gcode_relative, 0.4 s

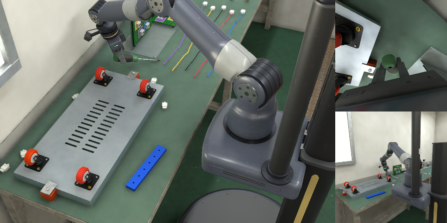R 623 -211 31, -18 -18 -97, 70 -72 0, 32. Base. Camera -57 944 1049, 27 -66 -70, -92 -39 0

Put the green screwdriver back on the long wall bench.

G91 G1 X6.0 Y5.9 Z-30.3 A1.9 B-1.8 C-0.1 S25.4
